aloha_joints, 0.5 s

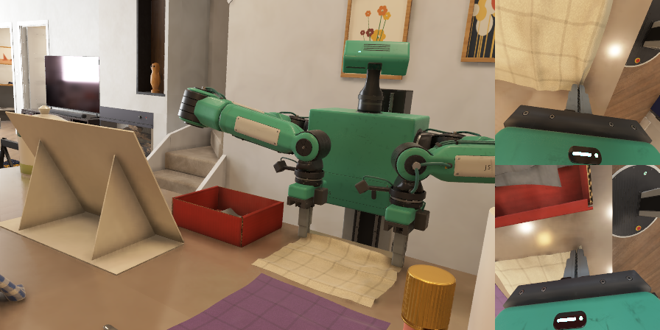R joints 105 17 -100 109 -79 81 0, 472 16 940, 0 0 -100, -100 1 0, 2. L joints 105 55 -101 123 97 -87 -24, 479 241 939, 1 0 -100, -100 1 -1, 2. Torso joints 552. Base. Camera 1329 427 1286, -81 -55 -20, -57 82 6
[1.826, 0.968, -1.763, 2.142, 1.691, -1.510, -0.427, 0.02, 1.826, 0.304, -1.739, 1.911, -1.377, 1.406, 0.006, 0.02, 0.552, 0.000, 0.000, 0.000]

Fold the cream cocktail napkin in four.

[1.864, 0.964, -1.726, 2.124, 1.747, -1.559, -0.437, 0.00, 1.860, 0.308, -1.702, 1.892, -1.329, 1.447, -0.015, 0.00, 0.552, 0.000, 0.000, 0.000]
